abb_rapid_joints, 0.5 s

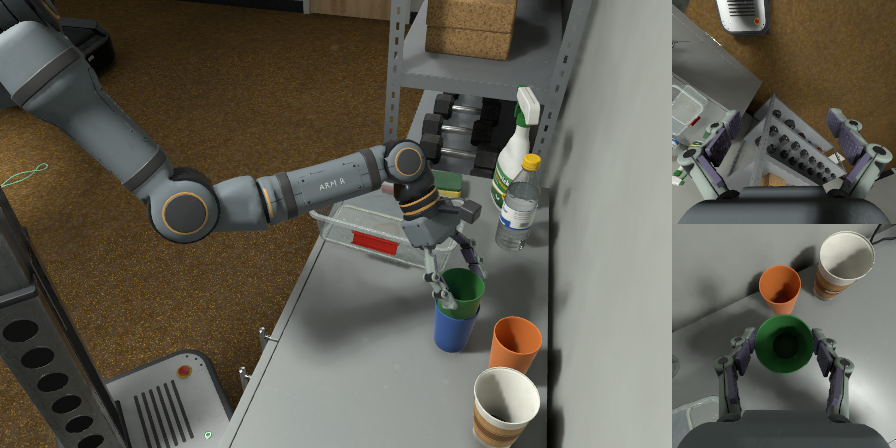R joints 22 24 71 -12 -76 -111, 574 -521 1024, 22 -57 -79, -95 -30 -5, 71. L joints -1 136 118 132 -70 21, 403 337 1340, 0 0 -100, 0 100 0, 106. Torso joints 928. Camera 119 -948 1678, 35 67 -66, 88 -47 -1
T_ROB_R: MoveAbsJ [22.3,23.6,70.6,-11.9,-76.3,-111.5], vmax, fine, tool0;
T_ROB_R: g_MoveTo 71.5;
T_ROB_L: MoveAbsJ [-0.5,135.6,118.1,131.7,-69.8,20.5], vmax, fine, tool0;
T_ROB_L: g_MoveTo 106.0;
Set_torso [927.7];

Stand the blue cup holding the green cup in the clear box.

T_ROB_R: MoveAbsJ [22.3,23.1,69.2,-12.4,-75.0,-111.1], vmax, fine, tool0;
T_ROB_R: g_MoveTo 89.6;
T_ROB_L: MoveAbsJ [-0.5,135.4,118.1,131.6,-69.9,20.6], vmax, fine, tool0;
